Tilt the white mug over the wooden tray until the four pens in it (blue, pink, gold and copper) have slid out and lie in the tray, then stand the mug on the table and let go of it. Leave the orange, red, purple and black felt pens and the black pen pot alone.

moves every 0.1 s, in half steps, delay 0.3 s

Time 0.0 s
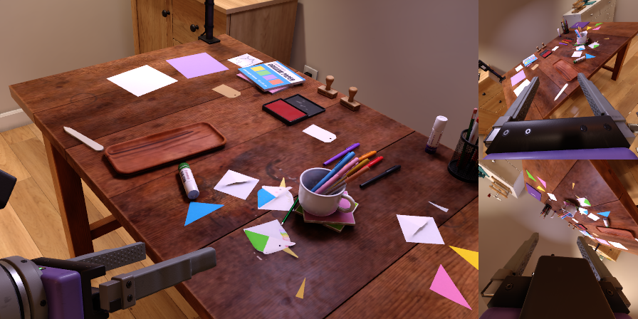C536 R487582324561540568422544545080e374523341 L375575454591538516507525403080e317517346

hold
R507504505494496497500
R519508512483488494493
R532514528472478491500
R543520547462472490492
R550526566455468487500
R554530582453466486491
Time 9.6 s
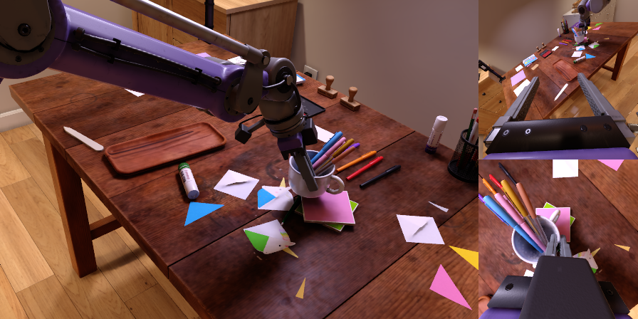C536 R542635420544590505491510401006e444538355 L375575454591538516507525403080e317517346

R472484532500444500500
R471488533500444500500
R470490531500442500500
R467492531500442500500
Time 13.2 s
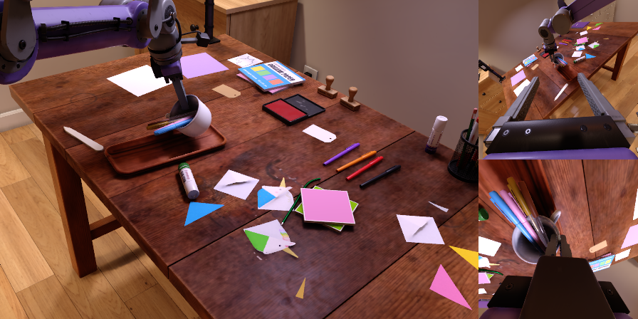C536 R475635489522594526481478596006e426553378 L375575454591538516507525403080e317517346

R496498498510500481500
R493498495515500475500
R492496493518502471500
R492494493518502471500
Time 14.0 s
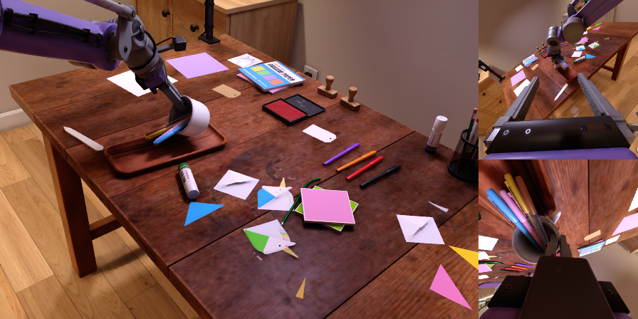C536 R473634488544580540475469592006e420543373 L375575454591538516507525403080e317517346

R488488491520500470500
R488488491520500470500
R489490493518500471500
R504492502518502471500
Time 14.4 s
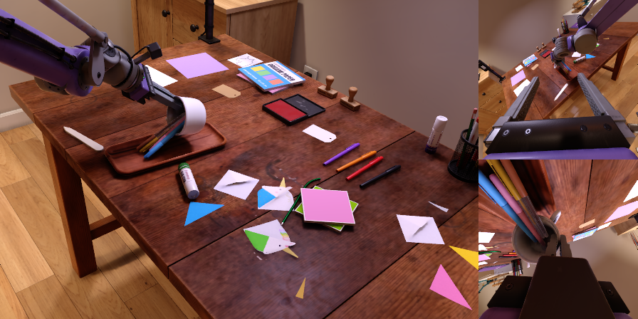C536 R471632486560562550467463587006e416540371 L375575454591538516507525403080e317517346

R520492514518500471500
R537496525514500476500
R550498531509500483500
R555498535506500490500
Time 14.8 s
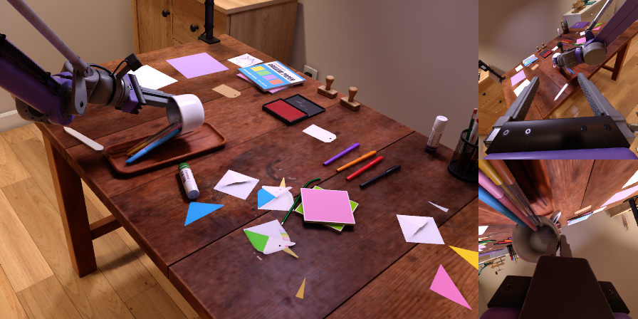C536 R470630486572540557458459581006e413541373 L375575454591538516507525403080e317517346

R554500533
R545500529502500496500
R535500521
R520498511
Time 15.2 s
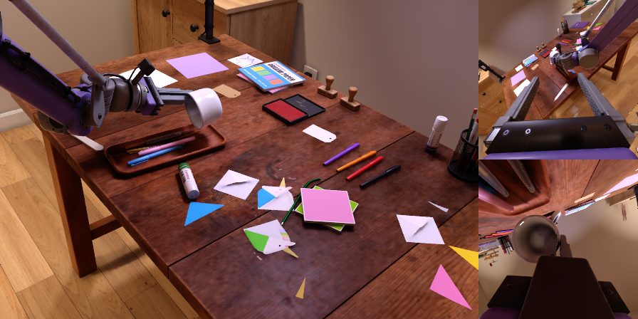C536 R481630493575529559454459578006e416549378 L375575454591538516507525403080e317517346

hold
hold
hold
R492492491505508509500
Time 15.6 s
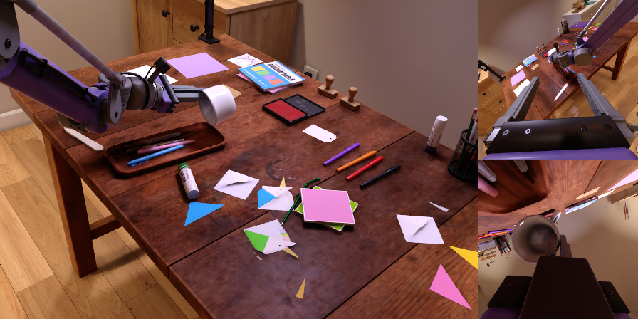C536 R487630497575528560453458578006e420554380 L375575454591538516507525403080e317517346

R487484482512518521500
R482476478517526529500
R480474477521532536500
R479476480522534538500
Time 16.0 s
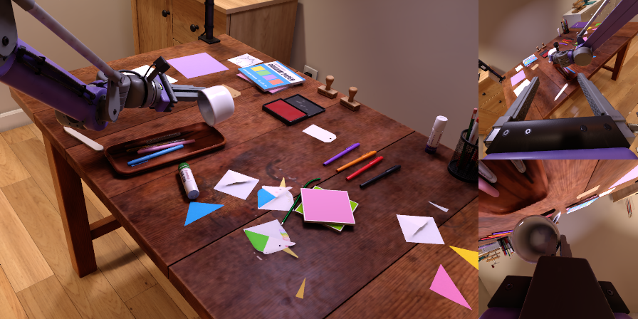C536 R486629496576530557459454579006e419553380 L375575454591538516507525403080e317517346

R479480484522534538500
R479484491522534538500
R479486496525536539500
R481490499525536539500
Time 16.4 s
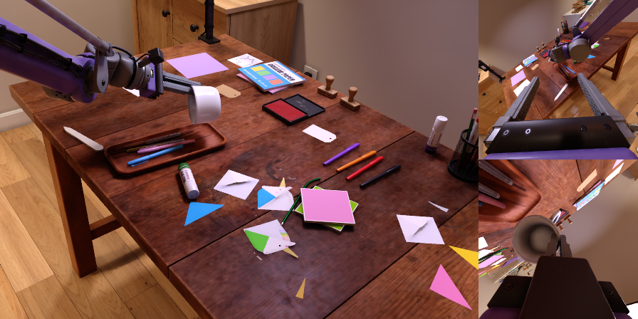C536 R482624491578543544493435576006e416547377 L375575454591538516507525403080e317517346

R481494504522534538500
R482496508522532538500
R484500512523534540500
R483504515523534540500
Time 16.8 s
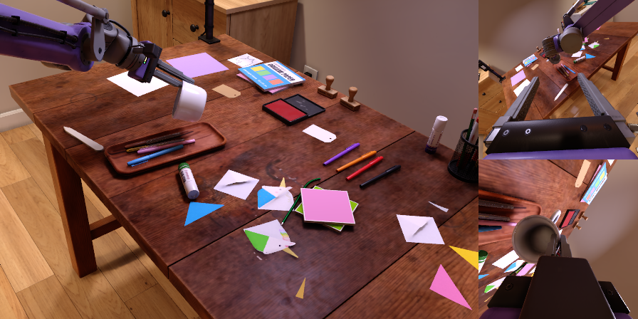C536 R478622490573559533533426559006e415545375 L375575454591538516507525403080e317517346

R484506516523534540500
R484510521523534540500
R484514521522534538500
R485516522522534538500
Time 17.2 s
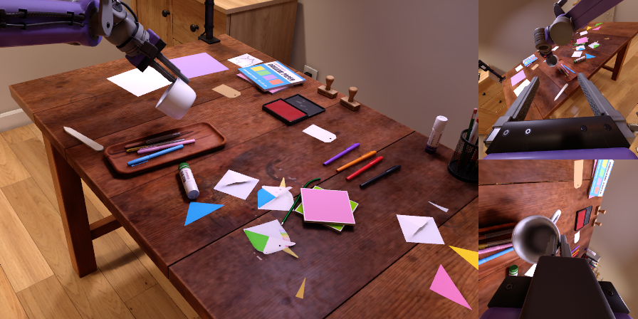C536 R474622493561575527566433534006e416548377 L375575454591538516507525403080e317517346

R487518521525534539500
R487522521525534539500
R488526523523532540500
R488530523523532540500
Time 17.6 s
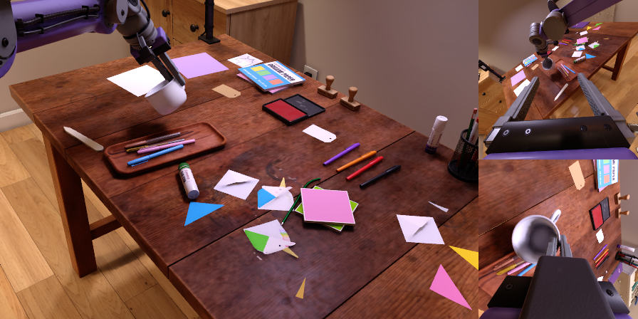C536 R471626498544585527588453504006e419554380 L375575454591538516507525403080e317517346

R489534520523534540500
R490536519523534540500
R491540517522532538500
R494548513515522526500
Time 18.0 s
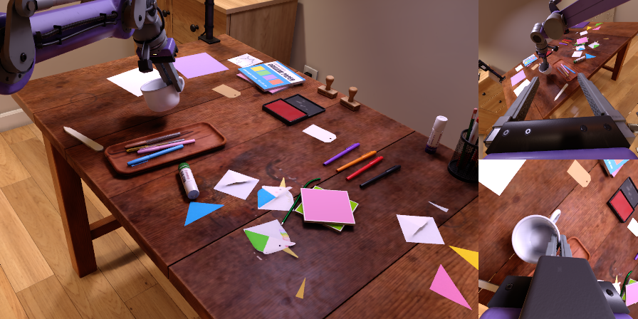C536 R468633503524591535595487471006e424560382 L375575454591538516507525403080e317517346

R498550508507510512500
R499538505503502505500
R499522503
R499508498
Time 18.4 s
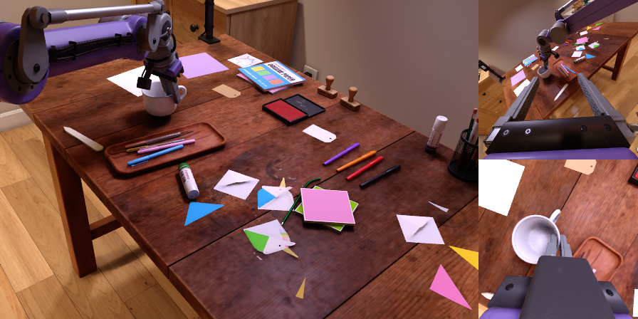C536 R467643506512590543589509455006e427563383 L375575454591538516507525403080e317517346

hold
hold
R498504501
R498506501500500500516
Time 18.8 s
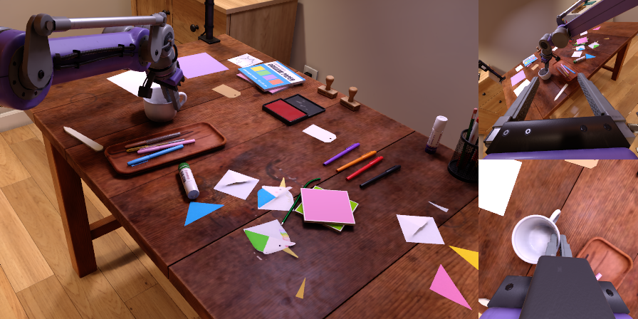C536 R467646506512589544589510455006e427565384 L375575454591538516507525403080e317516346

hold
hold
hold
R499496498
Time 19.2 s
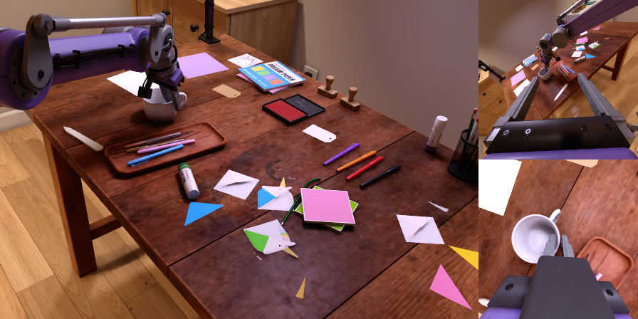C536 R466646506512589544588511455019e427565384 L375575454591538516507525403080e317517346

R498482492
R496464481500500500513
R493438472
R491418464500500500540
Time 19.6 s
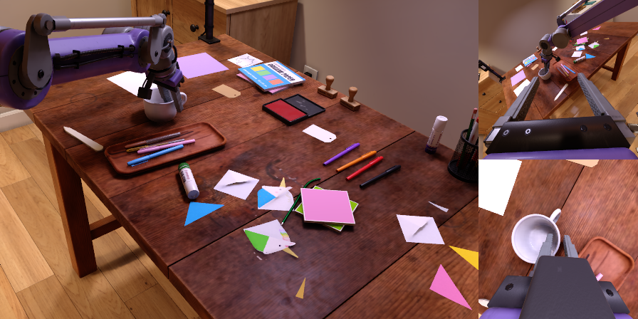C536 R466646506512589544589511455022e427564384 L375575454591538516507525403080e317517346

R489406460500500500530
R489404460500500500531
R493416467
R496436477
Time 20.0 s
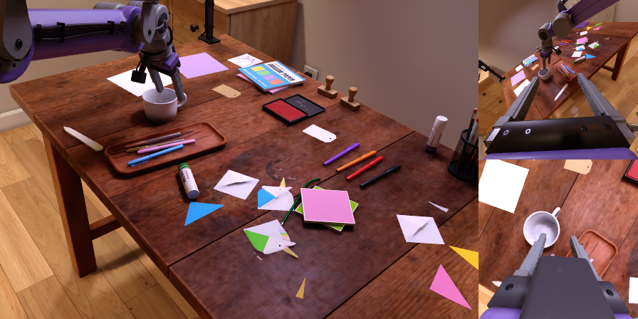C536 R464629499512589544589511455064e424548376 L375575454591538516507525403080e317517346

R498464489
hold
hold
hold
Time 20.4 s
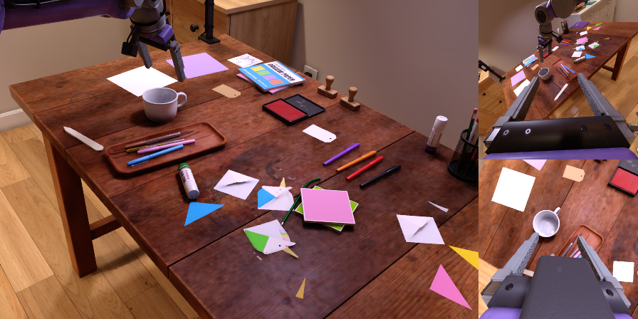C536 R463615493512589544589511455080e422541370 L375575454591538516507525403080e317517346

hold
hold
hold
hold
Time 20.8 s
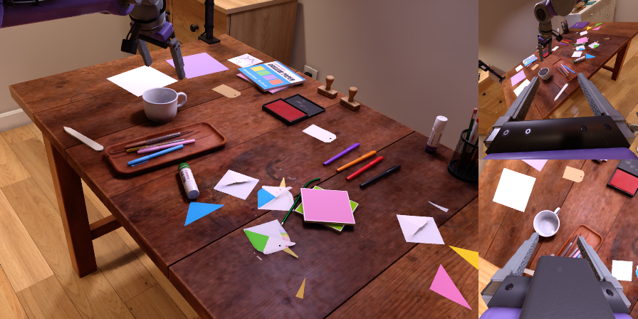C536 R463614493512589544589511455080e422540369 L375575454591538516507525403080e317517346

hold
hold
hold
hold
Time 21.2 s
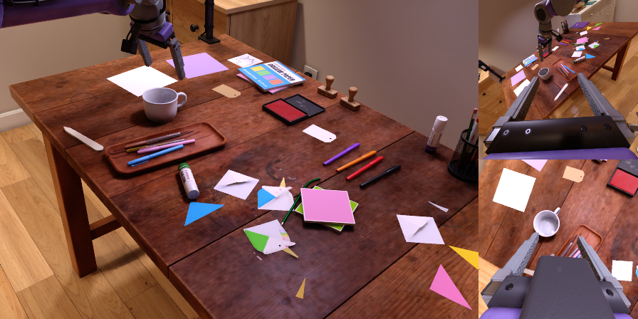C536 R463615493512589544589511455080e422540369 L375575454591538516507525403080e317517346

done
